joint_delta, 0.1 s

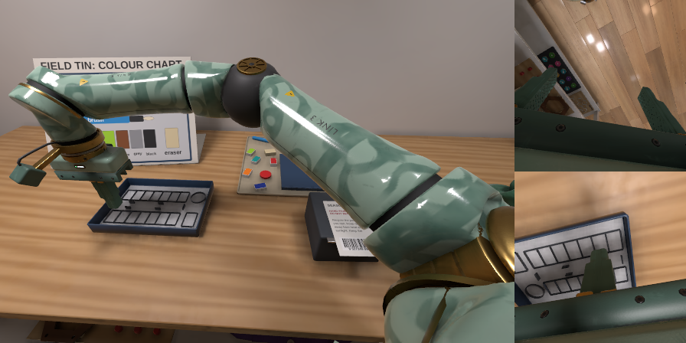R joints 123 13 -104 64 -105 104 -114, 648 -79 54, 0 1 -100, 76 65 1, 0. L joints 148 82 -101 144 163 -128 110, 338 308 105, -2 0 -100, 0 100 0, 110. Torso joints 146. Base. Head -46 37. Camera 221 -62 368, 55 -57 -61, -72 -69 0

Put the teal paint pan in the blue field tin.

R506539498538498498514526 L500499500500500500501500 B500500500
